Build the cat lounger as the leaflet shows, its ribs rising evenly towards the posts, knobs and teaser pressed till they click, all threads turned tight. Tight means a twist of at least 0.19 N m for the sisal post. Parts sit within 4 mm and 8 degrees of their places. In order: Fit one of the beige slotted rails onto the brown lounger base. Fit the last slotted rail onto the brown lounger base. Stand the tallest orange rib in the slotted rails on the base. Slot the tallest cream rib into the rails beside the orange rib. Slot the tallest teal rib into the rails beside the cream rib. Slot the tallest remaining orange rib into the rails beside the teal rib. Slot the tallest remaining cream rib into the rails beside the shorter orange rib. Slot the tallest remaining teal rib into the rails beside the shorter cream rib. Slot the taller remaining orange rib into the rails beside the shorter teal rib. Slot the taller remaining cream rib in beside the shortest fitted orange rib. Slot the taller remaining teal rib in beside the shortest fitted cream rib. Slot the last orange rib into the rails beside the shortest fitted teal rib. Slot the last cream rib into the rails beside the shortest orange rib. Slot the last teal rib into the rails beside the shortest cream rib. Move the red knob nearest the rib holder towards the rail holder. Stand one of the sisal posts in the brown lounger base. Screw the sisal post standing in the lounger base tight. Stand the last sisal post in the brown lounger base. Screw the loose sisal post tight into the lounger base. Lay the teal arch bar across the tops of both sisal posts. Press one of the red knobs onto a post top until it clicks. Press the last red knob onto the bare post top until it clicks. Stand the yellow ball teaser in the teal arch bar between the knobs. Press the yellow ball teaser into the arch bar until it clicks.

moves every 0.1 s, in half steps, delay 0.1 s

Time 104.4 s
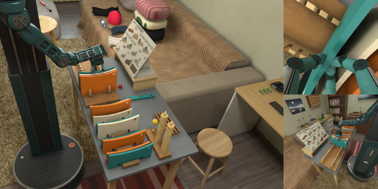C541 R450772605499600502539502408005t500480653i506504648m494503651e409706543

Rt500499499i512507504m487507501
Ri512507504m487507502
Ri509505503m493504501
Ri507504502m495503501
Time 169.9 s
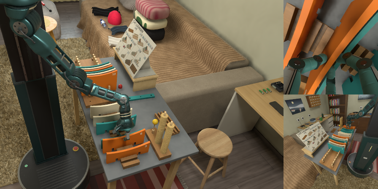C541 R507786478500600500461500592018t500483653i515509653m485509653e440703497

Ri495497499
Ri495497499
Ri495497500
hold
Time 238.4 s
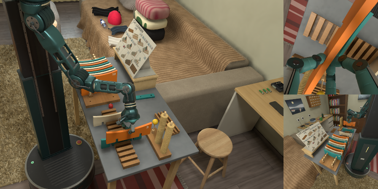C541 R511762474501600499465501594005t500481653i506504648m494503651e441708505

B443500503
B438500501
B434500501
B430500501
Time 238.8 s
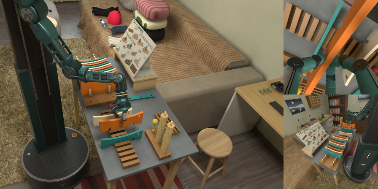C541 R499762495501600499463501593005t500481653i506504648m494503651e429708523

B427500500
B427500503
B426500503
B424500504
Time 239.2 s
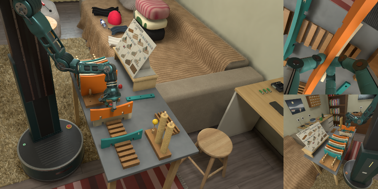C541 R481762516501600500464500593005t500481653i506504648m494503651e410710549

B426500504
B428500502
B435500503
B440500502
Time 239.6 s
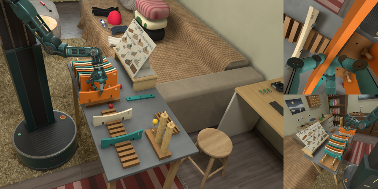C541 R463760548502600498462503593005t500481653i506504648m494503651e396708574

B446500502
B452500502
B459500502
B466500502
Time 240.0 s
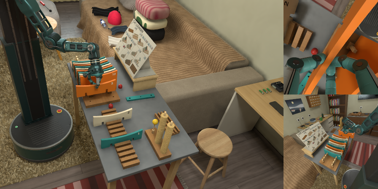C541 R452762564501600499462502592005t500481653i506504648m494503651e380709592

B474500502
B483500501
hold
hold
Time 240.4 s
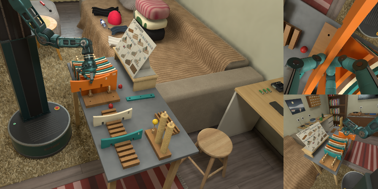C541 R445762572501600499461502592005t500481653i506504648m494503651e374709602

hold
hold
hold
hold
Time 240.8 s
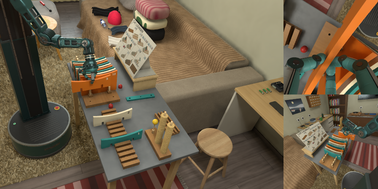C541 R445762571501600499462501592005t500481653i506504648m494503651e374708602

hold
hold
hold
hold
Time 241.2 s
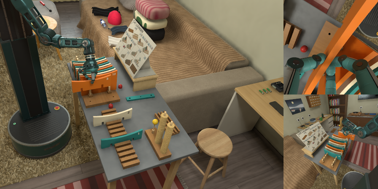C541 R446762572501600499462501592005t500481653i506504648m494503651e374709602

hold
R501486505
R508468514
R515442522499498502500
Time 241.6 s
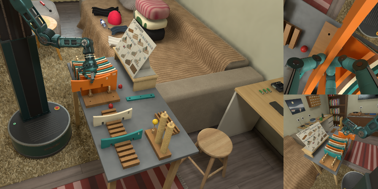C541 R446760572501600499462501592005t500481653i506504648m494503651e374708602

R515424530
R513414545499498502500
R508416561501496503500
R501430582
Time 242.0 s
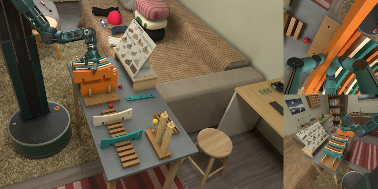C541 R449744580500600498460502592005t500481653i506504648m494503651e378706604

R494450596
R488474604500498500500
R484488606501498498500
R480502609
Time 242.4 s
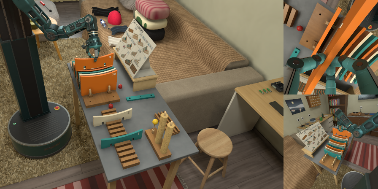C541 R447735599500600498459502591005t500481653i506504648m494503651e380705612

R478510608503500499500
R478518608
R479524606
R479530606501502503500
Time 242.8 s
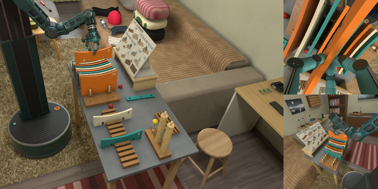C541 R443737622501600499458501591005t500481653i506504648m494503651e377706621

R477534602
R477536602
R475540599501502503500
R469542596
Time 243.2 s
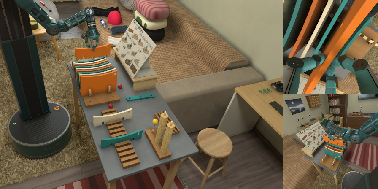C541 R438744643500600499459501591005t500481653i506504648m494503651e374706630

R464546593499502502500
R457554586
R451560571
R454572547501500498500
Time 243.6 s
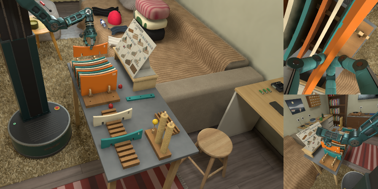C541 R430754661499600498461501592005t500481653i506504648m494503651e372704639

R464576525502500497500
R478566510
R491546504
R500526500
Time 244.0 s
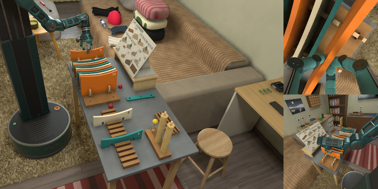C541 R424768666500600498461502592005t500481653i506504648m494503651e367706641

hold
R502502501
hold
hold
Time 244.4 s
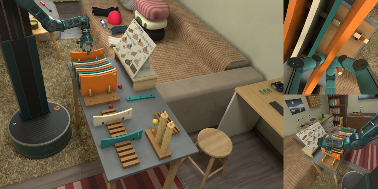C541 R424770667500600499461501592005t500481653i506504648m494503651e367706641

R499508502498500499500
R499514502497500498500
R499520502497500498500
R500522500
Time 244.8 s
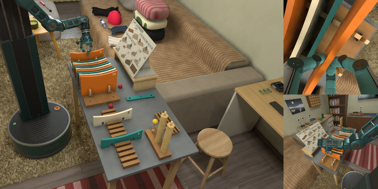C541 R424772667501600497461503592005t500481653i506504648m494503651e367706641

R500530500
R500536500
R502534501
R502530501
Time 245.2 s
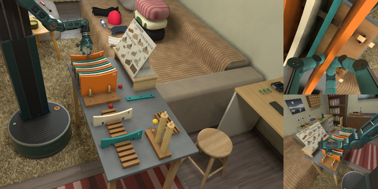C541 R424778667501600497461503592005t500481653i506504648m494503651e368705642

R500532500
R500536500
R500532500
R500524500
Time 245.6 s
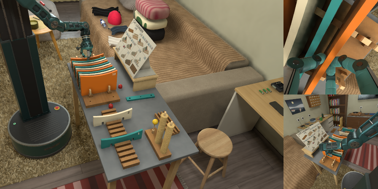C541 R424784667501600497461503592005t500481653i506504648m494503651e370703644

R499514502
hold
R500504500
hold
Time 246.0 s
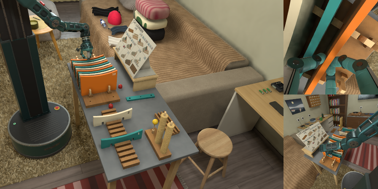C541 R424786667502600497461503592005t500481653i506504648m494503651e371702645

hold
R500504500
Rt500519491i490494493m515491488
Rt500507496i502501500m500500497
Rt500500499i511506504m489506501
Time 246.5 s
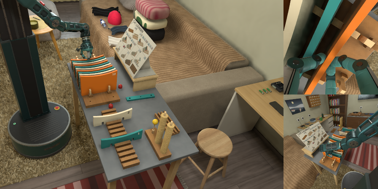C541 R424787667502600497461503592005t500481653i506504648m494503651e371702645

Rt500499499i512507504m487507501
Ri512507504m487507502
Ri506503502m493504501
Ri501501501m499501501
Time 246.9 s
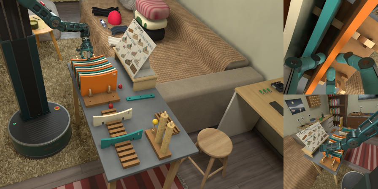C541 R423787667501600497461503592026t500479652i519511652m481511652e371702645

hold
R503498499m502499500
R505492496
R504476498
R501462498t500497500i502501500m498501500
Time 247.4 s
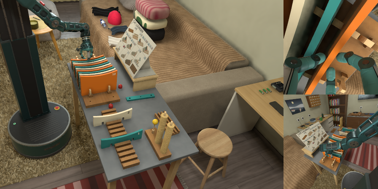C541 R424786666501600497461503592026t500479652i519511653m482511653e371703645

R502458497t500495500i503502500m496502500
R504458493t500496500
R511446481499496502500
R515430470501494503500
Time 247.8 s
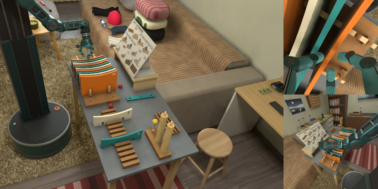C541 R424777665502600497461503592032t500475652i521512653m479512653e368706642

R523418458502492501500
R526414452503492502500
R527416451503490502500
R527426453502490501500
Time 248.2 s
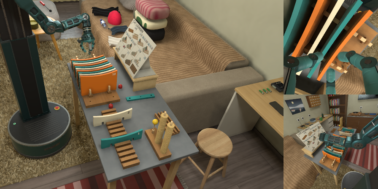C541 R428760658501600499456502590034t500475652i522512653m478513653e367708636

R521444464502492501500
R514464476
R507484488
hold
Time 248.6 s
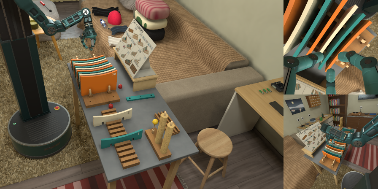C541 R433748650500600501451499587034t500475652i522512653m478513653e369708633

hold
R500502500
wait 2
R499500502
hold
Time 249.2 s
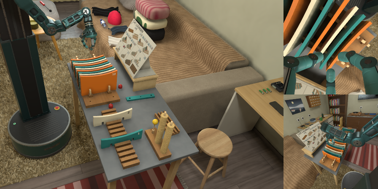C541 R433747650500600500451500587034t500475652i522512653m478513653e370708633

hold
hold
B504500500
B514500500
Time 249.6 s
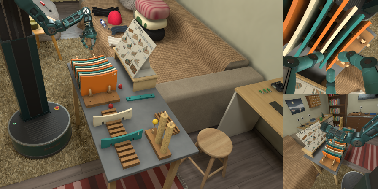C541 R433747650500600500451500587034t500475652i522512653m478513653e370708633

B529500500
B544500500
B555500500
B560500500
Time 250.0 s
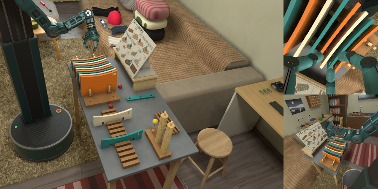C541 R440746640500600500451500587034t500475652i522512653m478513653e376708625

B561500500
B557500500
B548500501
B535500501
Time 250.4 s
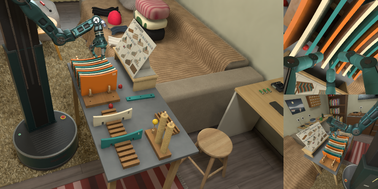C541 R456747619500600501451499587034t500475652i522512653m478513653e390708605

B520500500
B510500497
B514500489
B528499478
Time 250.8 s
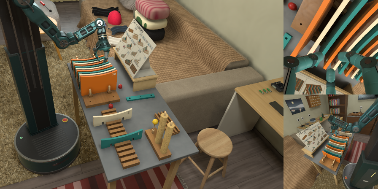C541 R460747613500600500451499587034t500475652i522512653m478513653e397708596

B544499467
B554498459
B560498455
R503504490 B561497453
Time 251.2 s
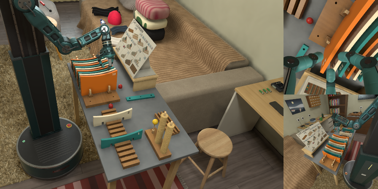C541 R472747587500600500460500592034t500475652i522512653m478513653e406708580

R490494508 B558498457
B548498464
B535499474
B520499485
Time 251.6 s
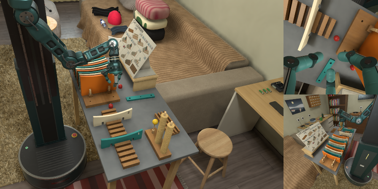C541 R484747550499600501471498596034t500475652i522512653m478513653e416708554

R493500519
hold
hold
hold
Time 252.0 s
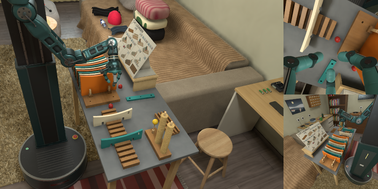C541 R483746552500600499473501596034t500475652i522512653m478513653e418708547

hold
hold
hold
R495510504
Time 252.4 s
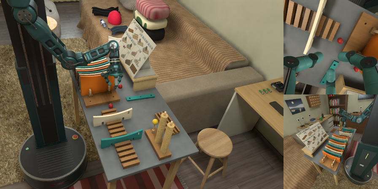C541 R485747548500600501473499596034t500475652i522512653m478513653e419708547

R501526487500498500500
R504548465500494500500
R505562456500492500500
R502574457500492500500
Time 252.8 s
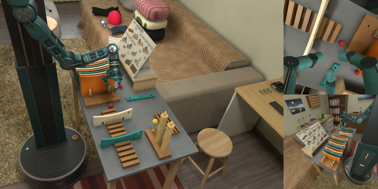C541 R485753544500600500470500595034t500475652i522512653m478513653e418709545

R500580461498492499500
R500584461499492497500
R502586457499492497500
R504584458501494498500
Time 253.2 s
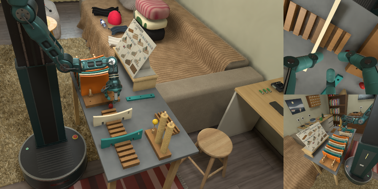C541 R485770535499600500465500594034t500475652i522512653m478513653e415711541

R505574464
R503556476498498499500
R500538488
R498520499498498499500
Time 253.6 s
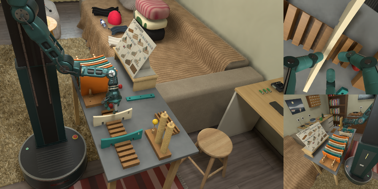C541 R486783528499600500462500593034t500475652i522512653m478513653e416711538

hold
R500502500
hold
R500504500
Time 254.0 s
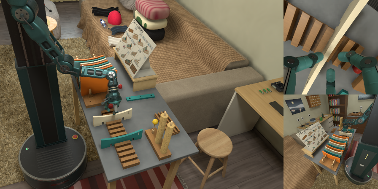C541 R486785528500600500462500592034t500475652i522512653m478513653e416710538

R499512502501500498500
R499522502
R497532501
R500534500498500499500
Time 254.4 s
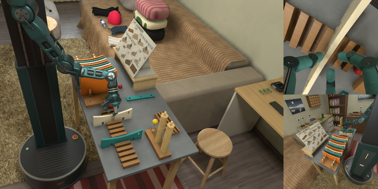C541 R486788528500600500462500592034t500475652i522512653m478513653e416710538

R500530500
R501524503
R499516502
hold
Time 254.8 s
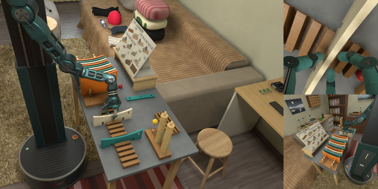C541 R486793528500600500462500592034t500475652i522512653m478513653e419709538

hold
Rt500502500i497498500m503498500
Rt500505500i495497500m505497500
R499502502i495497500
Rt500505500i495497499m505497499
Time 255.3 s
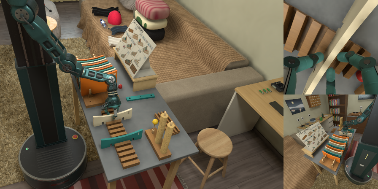C541 R486794528500600500462500592029t500477652i519511653m480511653e419709538

Rt500505500i495497499m505497499
Rt500505500i495497500m504497500
Rt500499500m504498500
Rt500499500i495497500m504498500
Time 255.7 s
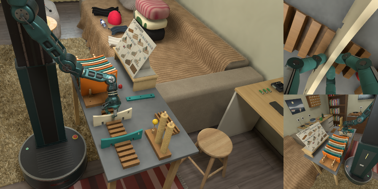C541 R486794528500600500462500592017t500482653i514508653m485508652e419709538

Ri494497500m505497500
Ri499499499
Rm505497500
Rm505497499
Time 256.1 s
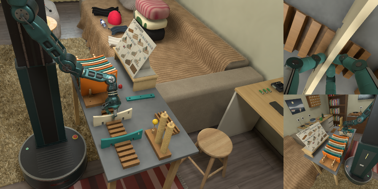C541 R486794528500600500462500592013t500480653i510506653m489506653e419709538

Rm506497499
Rt500507497i494496497m507496496
Rt500515493i484491491m516491489
Rt500523488i477486483m524486481
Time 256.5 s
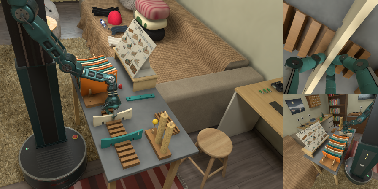C541 R486794528500600500462500592009t500480653i509505651m493504653e419709538

Rt500524487m524486480
Rm523486481
Rt500523488i479488484m524486481
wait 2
R502486501
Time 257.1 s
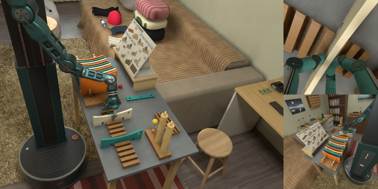C541 R486794528500600500462500592005t500481653i506503650m494503651e419709538

R499472502
R499458502
R497452501
R500448500500502500500
